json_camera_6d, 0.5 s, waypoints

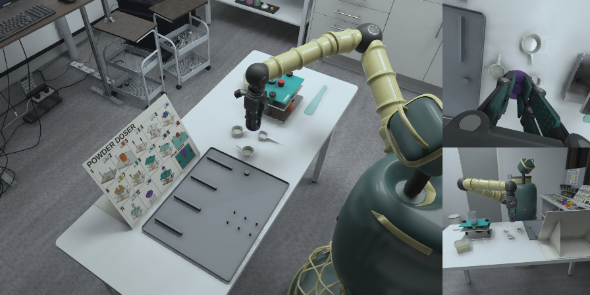R 129 -103 1500, 0 67 74, 61 -59 53, 15. Base. Camera 1185, -1 -67 -75
{"arm": {"position": [0.129, -0.103, 1.500], "rotation": [-0.796, -0.449, 0.406, 0.606, -0.590, 0.534], "gripper": 0.015}, "base": [0.000, 0.000, 0.000]}

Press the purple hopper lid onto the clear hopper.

{"arm": {"position": [0.184, -0.291, 1.536], "rotation": [-0.795, -0.450, 0.406, 0.606, -0.595, 0.528], "gripper": 0.009}, "base": [0.000, 0.000, 0.000]}
